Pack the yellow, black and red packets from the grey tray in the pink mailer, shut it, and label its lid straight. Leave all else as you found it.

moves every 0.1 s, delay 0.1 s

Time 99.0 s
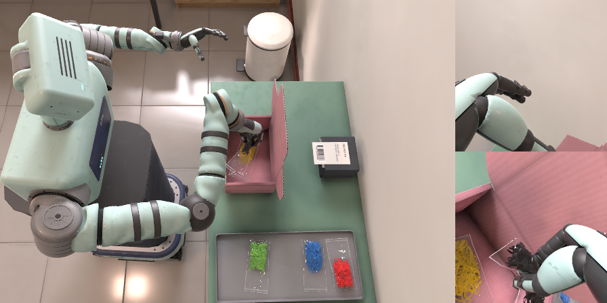C567 R523758370500597477600500503001t513527606i514541605m504541606e484718305 L492732438570491429431520430081t513510603i518411604m503411605e373742454

R501540509
R500536501502499500500
R499528499
R498521499
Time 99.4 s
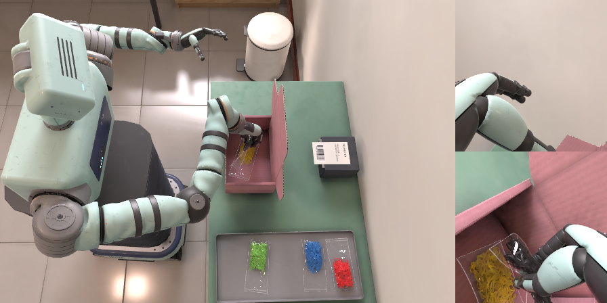C567 R523774373500598479600500504000t512528605i514542605m504540605e481724308 L492732437570491429431520430081t513510603i518411604m503411605e373742454

R499515499
R499508499
hold
hold
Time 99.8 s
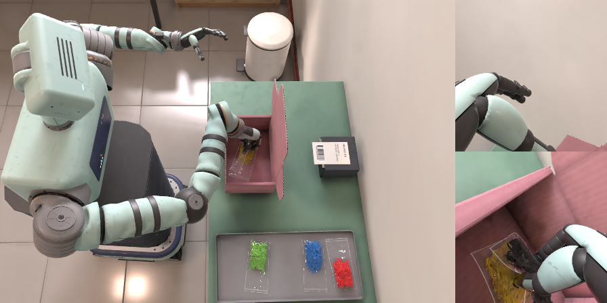C567 R523778373501598479600500504000t513529605i514542605m504539605e480726308 L492732438570491429431520430081t513510603i518411604m503411605e373742454

hold
hold
hold
hold
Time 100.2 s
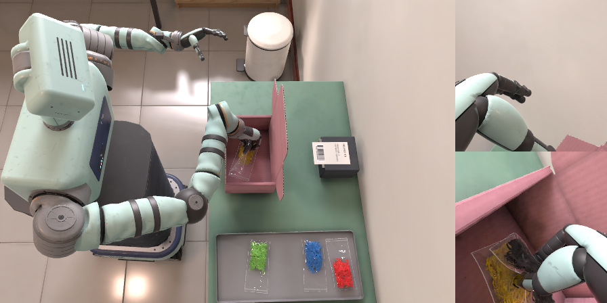C567 R523778373501598479600500504000t513529605i514542605m504539605e480726308 L492732437570491429431520430081t513510603i518411604m503411605e373742454

hold
hold
hold
hold
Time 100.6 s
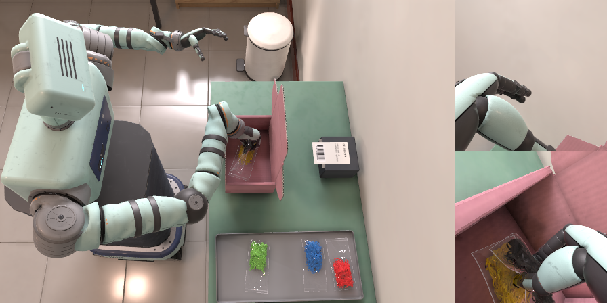C567 R523778373501598479600500504000t513529605i514542605m504539605e480726308 L492732437570491429431520430081t513510603i518411604m503411605e373742454

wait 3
Rt501518493i502489495m500497498
Rt500501500i503502501m499513503
Rt499475501i502527503m499537503
Rt500462499i502545499m499546501
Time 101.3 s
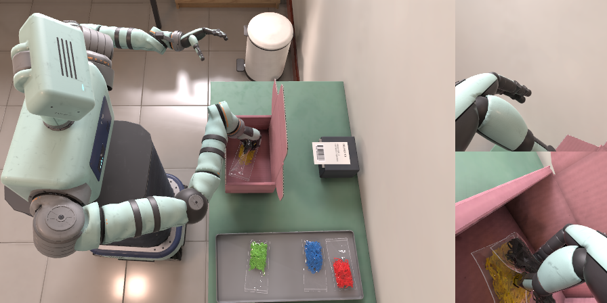C567 R523778373501598479600500504012t513526606i516549607m504552608e480726308 L492732437570491429431520430081t513510603i518411604m503411605e373742454

Rt500459496i502543496
Rt501470493i502534492
Rt500489497i501514496m500508498
Rt500499500i500503499
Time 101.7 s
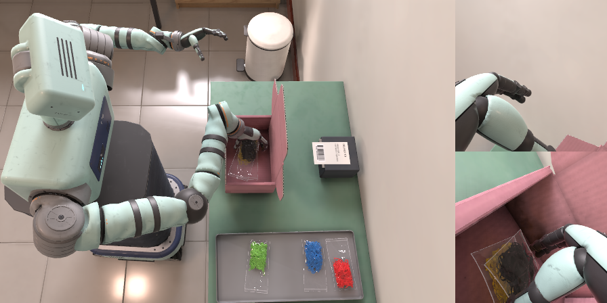C567 R523778373501598479600500504081t513486602i518591604m503586607e480726308 L492732437570491429431520430081t513510603i518411604m503411605e373742454

Rt500504502i500497501
hold
hold
hold
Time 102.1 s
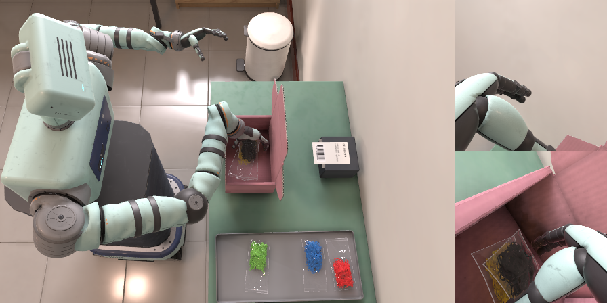C567 R523778373501598479600500504081t513489603i518589604m503589606e480726308 L492732437570491429431520430081t513510603i518411604m503411605e373742454

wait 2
R499495499
R497485499
R495473498
R493462498e506486496
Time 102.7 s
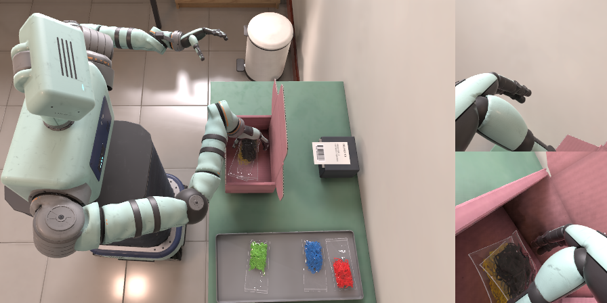C567 R522774373501598479600500504081t513489603i518589604m503589606e481725307 L492732437570491429431520430081t513510603i518411604m503411605e373742454

R491457495e508483493
R491457482500500500500
R491460469
R492464460500499500500
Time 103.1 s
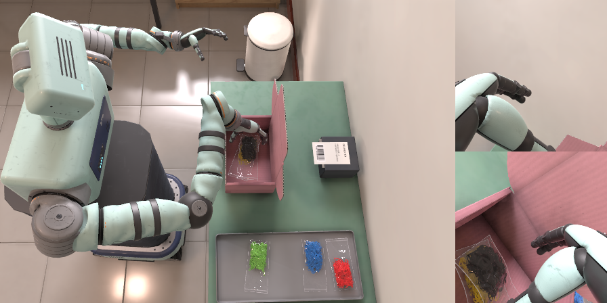C567 R519756367501598480600500504081t513489603i518589604m503589606e486719298 L491732438570491429431520430081t513510603i518411604m503411605e373742454

R493468456
R493470454
R493472453499500501500
R494474452500499501500
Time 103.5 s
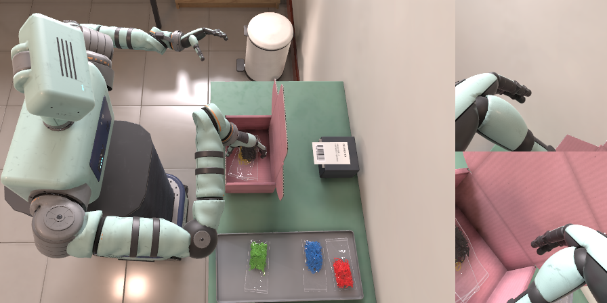C567 R517743348502598481600499506081t513489603i518589604m503589606e488712279 L492732437570491429431520430081t513510603i518411604m503411605e373742455

R495477450
R497481448e488492455
R499484447e484498456
R501489447499501501500e480502457
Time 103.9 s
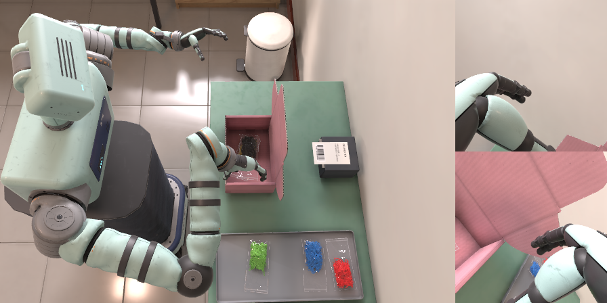C567 R516734326502598481600499507081t513489603i518589604m503589606e483709258 L492732437570491429431520430081t513510603i518411604m503411605e373742455

R502494446499502501500e476506459
R504497446500502501500e472510461
R506501446500502501500e470513465
R508503446e470512470
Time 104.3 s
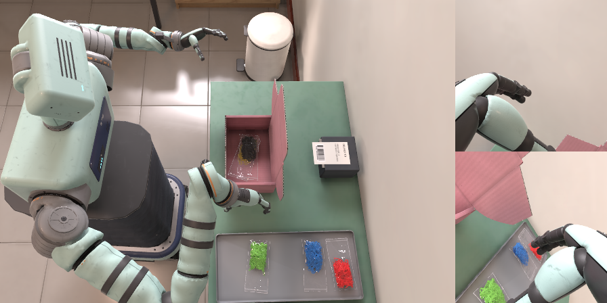C567 R518732303501598482600500505081t513489603i518589604m503589606e471713240 L492732437570491429431520430081t513510603i518411604m503411605e373742455

R508504448499502500500e470512473
R507503451e472510478
R507503456
R507502464498500499500
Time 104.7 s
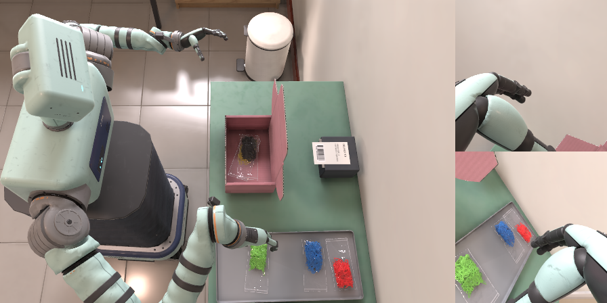C567 R523734279500598481600501503081t513489603i518589604m503589606e458717230 L492732437570491429431520430081t513510603i518411604m503411605e373742455

R505500474498499499500
R502499488
R500499497
hold
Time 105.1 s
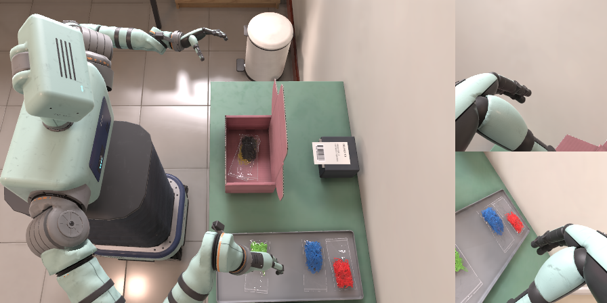C567 R524735272501598480600500504081t513489603i518589604m503589606e455718227 L492732437570491429431520430081t513510603i518411604m503411605e373742455

hold
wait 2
R499499501
hold
hold
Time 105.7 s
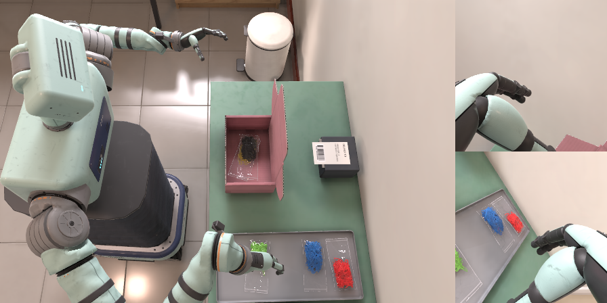C567 R524735272501598480600500504081t513489603i518589604m503589606e455718227 L492732437570491429431520430081t513510603i518411604m503411605e373742455

hold
B500500502
B502498512
B504495529
B506492545
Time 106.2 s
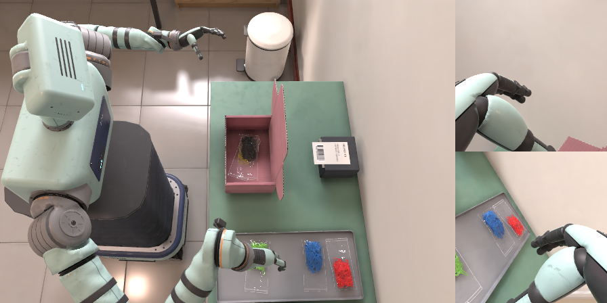C567 R530735279502598480599500510081t513489603i518589604m503589606e461718229 L487732442574491433436520426081t513510603i518411604m503411605e369742452

R500499499 B508490554
B509489557
B508490553
B506493541
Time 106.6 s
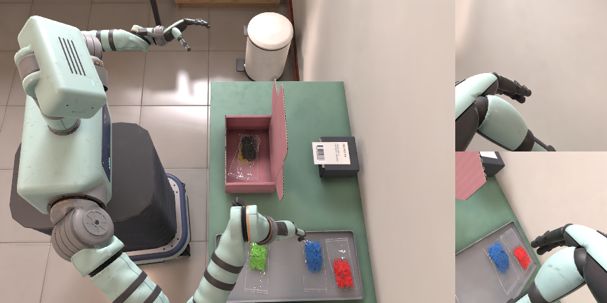C567 R542735294505598480597500525081t513489603i518589604m503589606e483718237 L476732449583491445447520418081t513510603i518411604m503411605e356742442

B503496523
hold
hold
hold
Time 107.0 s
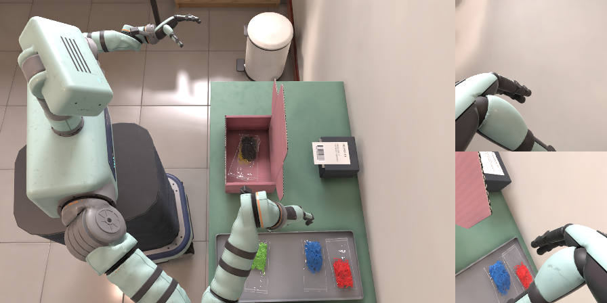C567 R544734300506598480596500529081t513489603i518589604m503589606e488718239 L471732452585491448451521415081t513510603i518411604m503411605e352742439

hold
hold
hold
hold
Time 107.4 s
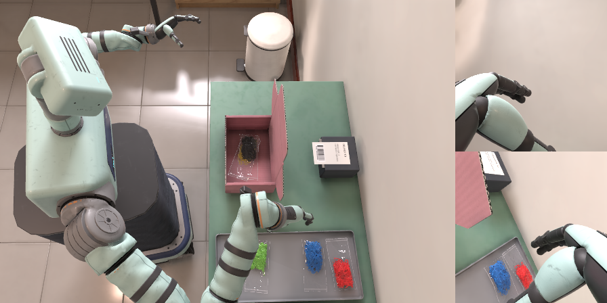C567 R545735299506598481596500529081t513489603i518589604m503589606e488718239 L472732452585491448451520416081t513510603i518411604m503411605e352742439

hold
hold
hold
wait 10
R510503495498503499500
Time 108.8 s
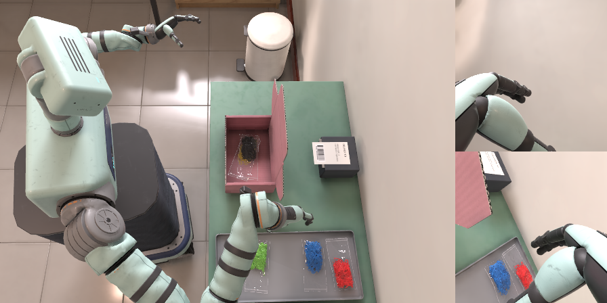C567 R544735299506598481596500528081t513489603i518589604m503589606e488718239 L472732452585491448451520416081t513510603i518411604m503411605e352742439

R523508490496505498500
R532513486496505498500
R537516483496505499500
R539517481496505500500
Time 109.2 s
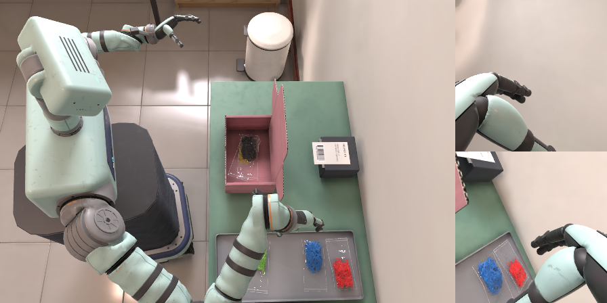C567 R558740294505597474598500521081t513489603i518589604m503589606e491721243 L472732452585491448451520416081t513510603i518411604m503411605e352742439

R539517481497504500500
R539518481497504500500
R539518481496504500500
R538519480496504499500
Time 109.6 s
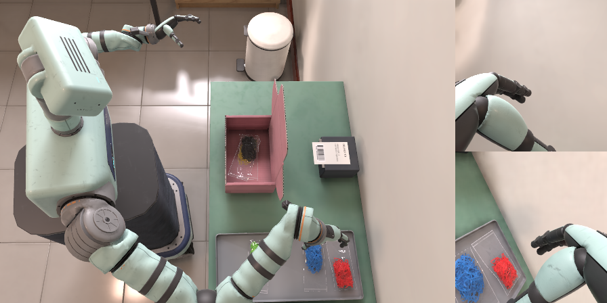C567 R573748287502595470599503515081t513489603i518589604m503589606e495722251 L472732451585491448451520416081t513510603i518411604m503411605e352742439

R537521479496505497500
R533523479495505496500
R527525480495505496500
R516525484
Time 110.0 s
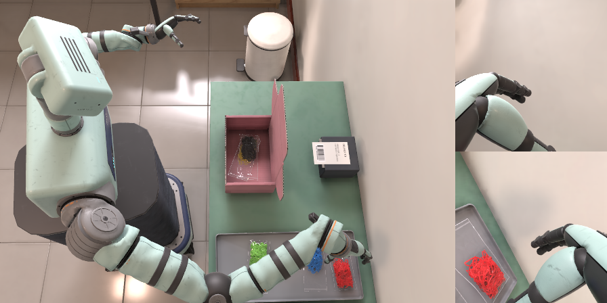C567 R591760277501593463600501506081t513489603i518589604m503589606e500722260 L472732452585491448451520415081t513510603i518411604m503411605e352742439

R505524490
R500514495
R499504498
hold
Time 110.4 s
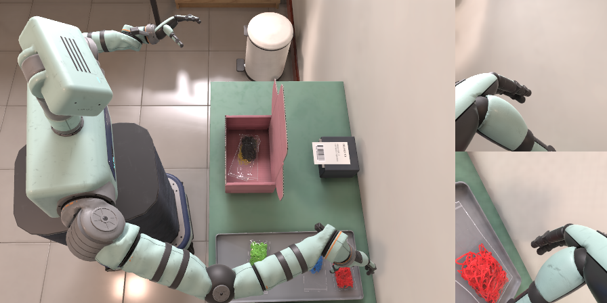C567 R592767274502593463600500506081t513489603i518589604m503589606e499724261 L472732451585491448451520416081t513510603i518411604m503411605e352742439

hold
hold
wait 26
R497510500t500509501i500491501m500495499
R496521500m500490499
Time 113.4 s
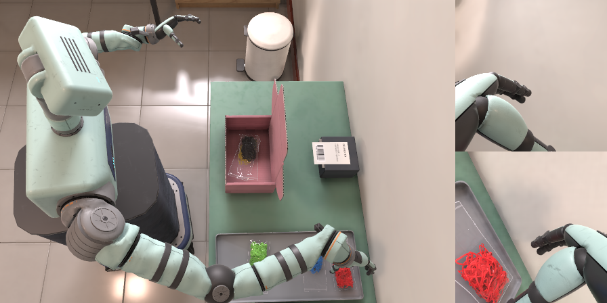C567 R592767274502593463600500506081t513489603i518589604m503589606e499725262 L472732452585491448451520416081t513510603i518411604m503411605e352742439

R496522500t500508501i500492501m500490500
R496519499t499505500i500496500
R497516498t500505501i500496501m500499501
R499512499t500509501i500494501m500499500
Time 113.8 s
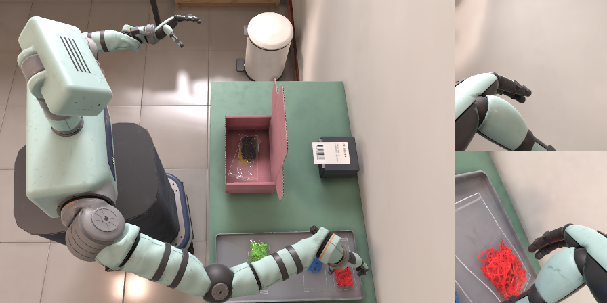C567 R591777274502593463600500506067t513500604i518579605m503579605e498728263 L472732452585491448451520416081t513510603i518411604m503411605e352742439

R499506499t500501500i501500500
R499501499t500498500i500502500
R499499499500501500500t500496499i500503499
hold
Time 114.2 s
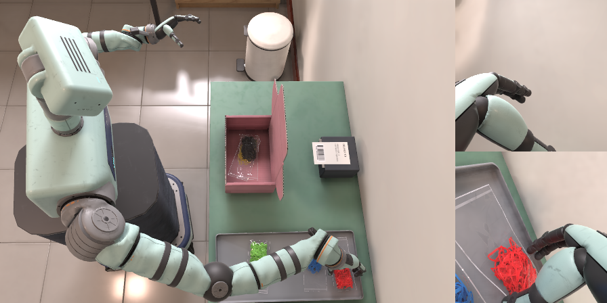C567 R591780274502593463600500506064t513502605i518578606m503578605e498729264 L472732452585491448451520416081t513510603i518411604m503411605e352742439

R499498500500500500500
Rt500502500i500498500m500497500
R499500500t500506500i500494500m500495500
R499502499m500495500
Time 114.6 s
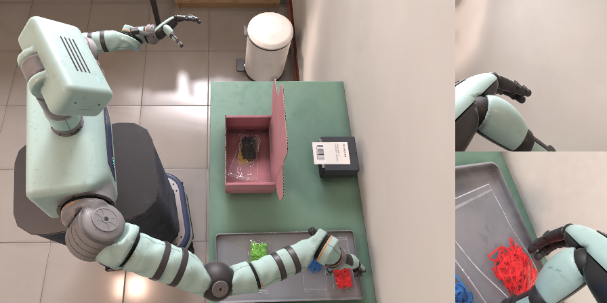C567 R591781274502593462600500505061t513503604i518576605m503576605e498729264 L472732452585491448451520416081t513510603i518411604m503411605e352742439

R499502499t500505500i500495500m500495500
Rt500505500i500494500m500495500
Rt500505500i500494500m500495500
Rt500505500i500495500m500495500
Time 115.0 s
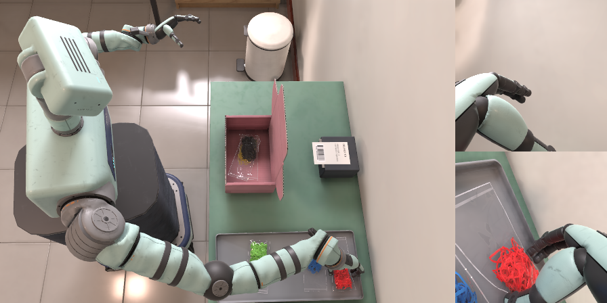C567 R591782274502593462600500505048t513508604i518569605m503570605e498729264 L472732452585491448451520416081t513510603i518411604m503411605e352742439

Rt500505500i500495500m500495500
Rt500504500i500495500m500495500
Rt500504500i500495500m500495500
Rt500504500i500495500m500495500
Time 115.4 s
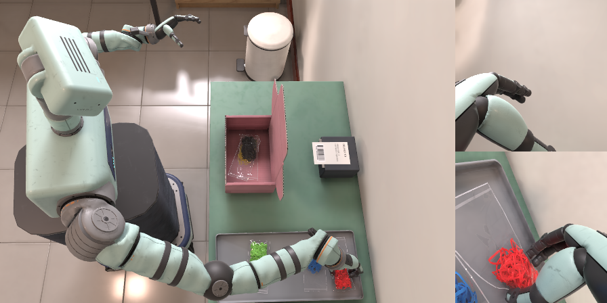C567 R591782274502593462600500505039t513513604i518564605m503564605e498729264 L472732452585491448451520416081t513510603i518411604m503411605e352742439

Rt500504500i500495500m500495500
Rt500504500i500495500m500495500
Rt500504500i500495500m500495500
Rt500505500i500495500m500495500
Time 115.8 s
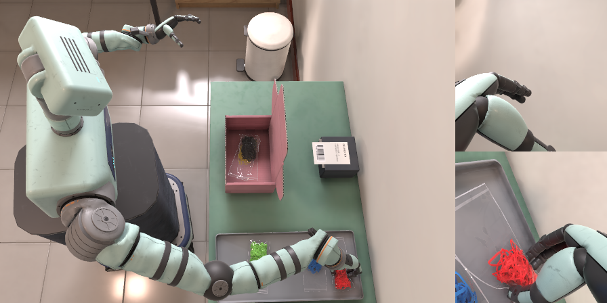C567 R591782274502593462600500505030t513516605i518558605m503559605e498729264 L472732452585491448451520416081t513510603i518411604m503411605e352742439

Rt500505500i500495500m500495500
Rt500505500i500494500m500494500
Rt500506500i500494500m500494500
Rt500506500i500494500m500494500
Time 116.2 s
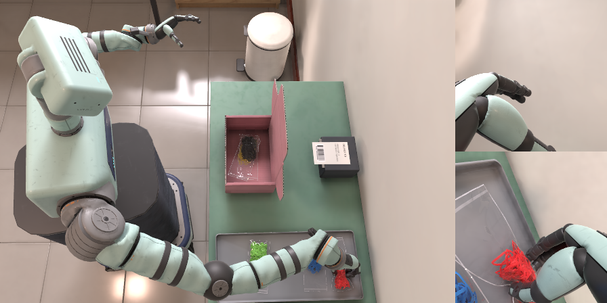C567 R591782274502593462600500505021t513520605i518553606m503553606e498729264 L472732452585491448451520416081t513510603i518411604m503411605e352742439

Rt500506500i500493500m500494500
Rt500506499i500493499m500494499
R499498500t500507499i500492499m500493499
R499497500t500507499i500493499m500493499
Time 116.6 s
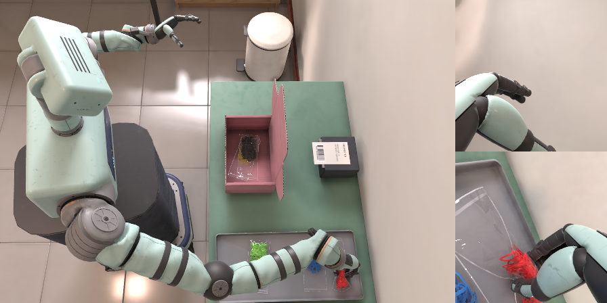C567 R591781274502593462600500505009t513525605i518546606m503546606e498729264 L472732452585491448451520416081t513510603i518411604m503411605e352742439

Ri500494499m500494500
R499497499t500506500i500494499m500494500
R499496499t500504499i499497499m501498499
R499496500t501512497i499492497m501495497
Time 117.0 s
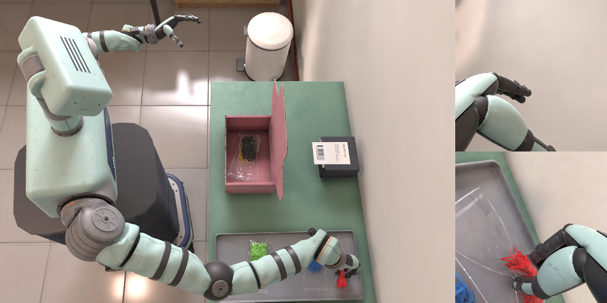C567 R591781274502593462600500505004t512526605i518542605m503542607e498729264 L472732452585491448451520416081t513510603i518411604m503411605e352742439

R499495501t502519494i498488495m501492496
R499493501t502522493i498488495
R499489501t502521493
R499485501
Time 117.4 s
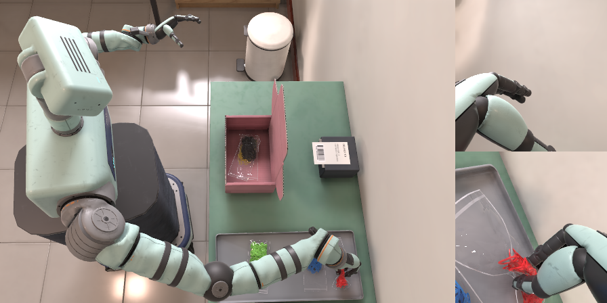C567 R591777274502593463600500505000t513527605i521538604m503540606e498728263 L472732452585491448451520416081t513510603i518411604m503411605e352742439

R499481502t502521492m501493496
R499477502
R499476503
R498478502
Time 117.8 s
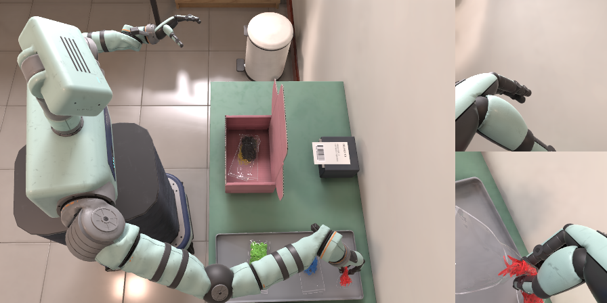C567 R591769275502593463600500505000t512527605i521538604m504540606e499726262 L472732452585491448451520416081t513510603i518411604m503411605e352742439

R498486501t503521493
R499494500
hold
hold
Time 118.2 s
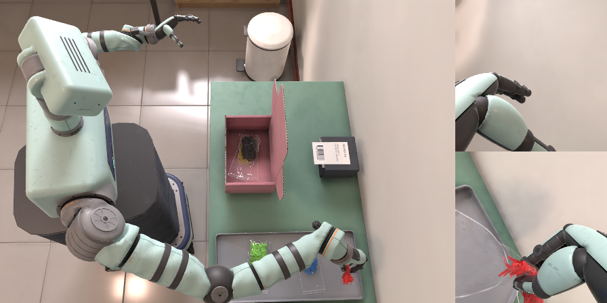C567 R591766276502593463600500505000t512527605i521538604m504540606e499725261 L472732452585491448451520416081t513510603i518411604m503411605e352742439

hold
hold
hold
R496485500e500493494
R490471501
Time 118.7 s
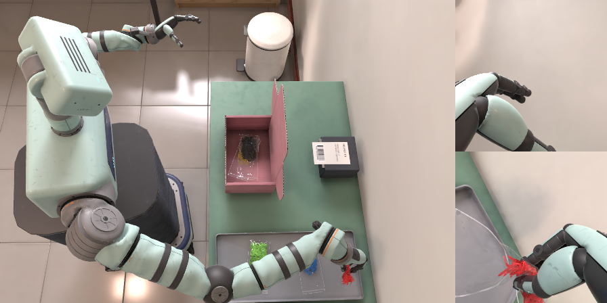C567 R590764276502593462600500505000t512527605i521538604m504540606e499724260 L472732452585491448451520416081t513510603i518411604m503411605e352742439

R479463502501499500500
R468461504
R462462504501499500500
R461462504
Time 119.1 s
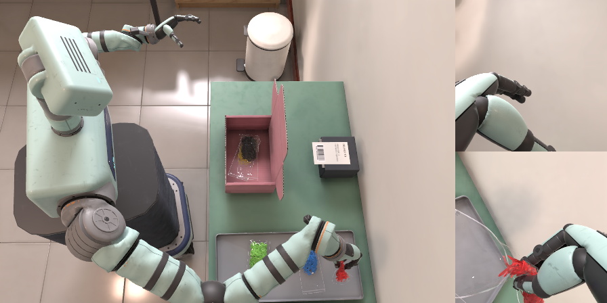C567 R578748277504593464600499507000t511527605i521538604m504540606e494722249 L472732452585491448451521416081t513510603i518411604m503411605e352742439

R461463505501500501500
R461463506502500501500
R461463506502499501500
R460464508
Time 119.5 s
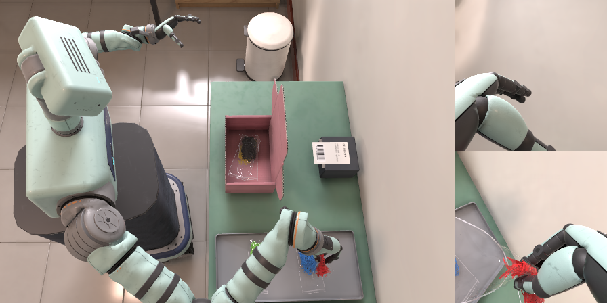C567 R561732280505594466600498508000t511527605i521538604m504541606e490717241 L472732452585491448451520416081t513510603i518411604m503411605e352742439

R459467511501500501500
R459470516501500501500
R459475522502500501500
R459481528
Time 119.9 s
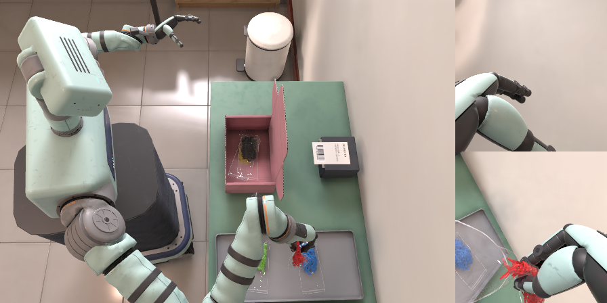C567 R541719288505595468600497509000t511527605i521538604m504541606e489706236 L472732451585491448451521416081t513510603i518411604m503411605e352742439

R462491534502500502500
R467500539
R473509542502501502500
R478515544502501502500
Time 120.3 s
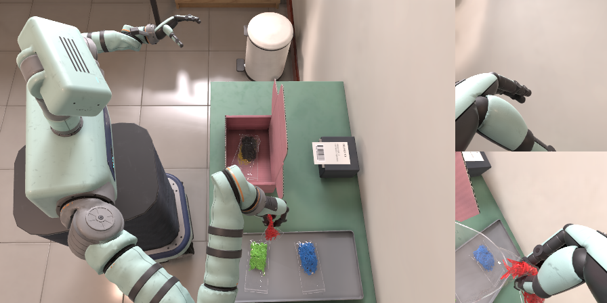C567 R529720303504595469600499508000t511528605i521538604m504541606e495695242 L472732452585491448451520415081t513510603i518411604m503411605e353742439

R482519545503501502500
R485522544503501501500e521492536
R489525543503501501500e519496538
R493526542503501501500
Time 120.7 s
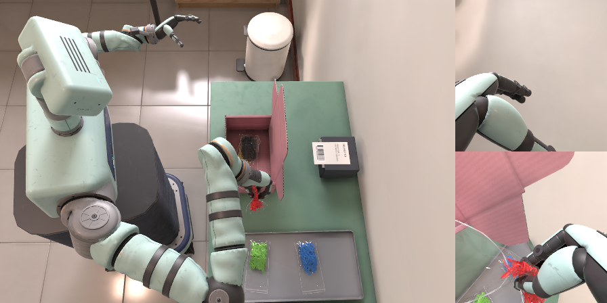C567 R523731323502596472600500506000t510528605i521538604m504541606e504691259 L472732452585491448451520415081t513510603i518411604m503411605e352742439

R496528542503501500500e515510540
R499530541503501500500e512516539
R501531539504500500500e507525537
R502533538504500500500e504531535
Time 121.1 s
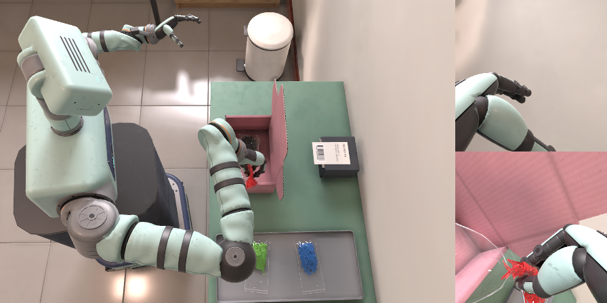C567 R522746343501597476600500504000t510528605i521538604m504541606e509698277 L472732452585491448451520415081t513510603i518411604m503411605e352742439

R502535537503501500500e500535534
R502537534503501500500
R501539524503500499500
R500542512
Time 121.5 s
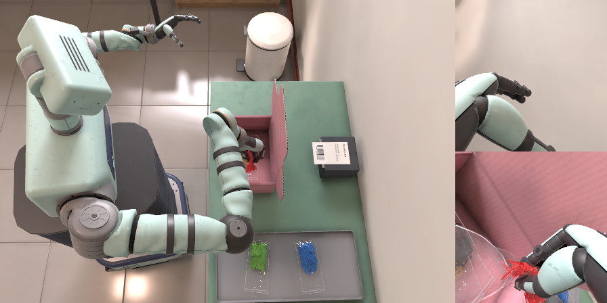C567 R523761356500597478600501503000t510528605i521538604m504541606e507712290 L472732452585491448451520415081t513510603i518411604m503411605e352742439

R500537504e491534503
R500530500e491530499
R500523498
R499516499
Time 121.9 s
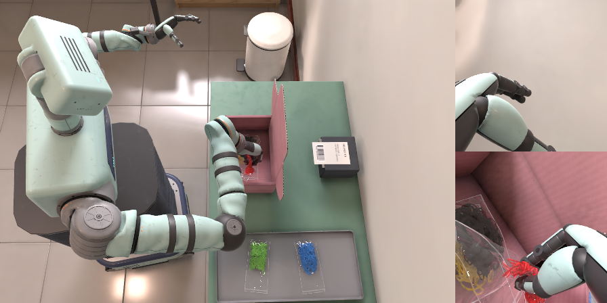C567 R523776357500598479600500503000t510528605i521538604m504541606e504724291 L472732452585491448451520416081t513510603i518411604m503411605e352742439

R499508499
hold
hold
hold
